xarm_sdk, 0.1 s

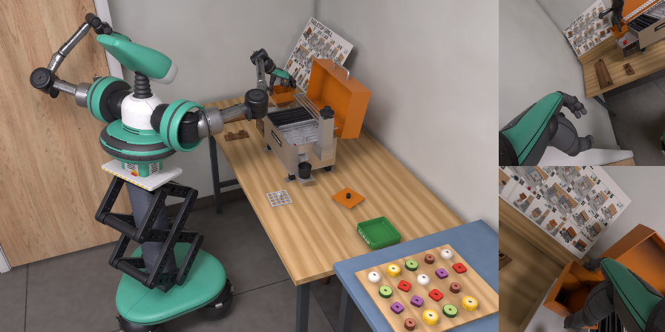R 690 -233 241, 1 -4 -100, 81 -59 3, 95, tips 15 -6 124, 25 104 124, 7 103 125, -10 43 56, -22 42 51. L 310 372 417, 0 0 -100, -94 34 0, 41, tips 15 -19 124, 24 -74 126, 7 -75 125, -10 -40 66, -22 -39 60. Base. Camera -1053 -1298 1265, 66 48 -58, 57 -82 -4
right.set_servo_cartesian([690.4, -233.3, 241.0, 178.1, 1.3, 53.7])
right.set_gripper_position(837)
right.move_thumb(15.4, -5.9, 123.8)
right.move_index(24.7, 104.3, 123.8)
right.move_middle(6.9, 103.2, 125.1)
right.move_ring(-9.9, 43.2, 56.1)
right.move_little(-21.8, 41.6, 50.6)
left.set_servo_cartesian([310.3, 371.7, 417.4, 180.0, 0.0, -110.1])
left.set_gripper_position(359)
left.move_thumb(15.2, -18.9, 124.3)
left.move_index(23.8, -74.2, 125.6)
left.move_middle(6.6, -74.8, 125.1)
left.move_ring(-10.2, -40.4, 65.8)
left.move_little(-21.7, -38.8, 59.5)
base.move(0.0, 0.0, 0.0)

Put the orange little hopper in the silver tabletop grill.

right.set_servo_cartesian([690.0, -232.7, 240.4, 178.0, 1.3, 53.7])
right.set_gripper_position(846)
right.move_thumb(15.4, -10.4, 123.3)
right.move_index(24.7, 105.8, 124.3)
right.move_middle(6.9, 105.7, 125.1)
right.move_ring(-10.0, 42.3, 57.5)
right.move_little(-21.6, 41.1, 52.1)
left.set_servo_cartesian([310.0, 371.8, 417.6, 180.0, 0.0, -110.1])
left.move_thumb(15.5, -19.1, 124.2)
left.move_index(23.7, -74.8, 125.8)
left.move_middle(6.6, -74.7, 125.1)
left.move_ring(-10.2, -40.4, 65.2)
left.move_little(-21.2, -39.3, 59.2)
base.move(0.0, 0.1, 0.0)
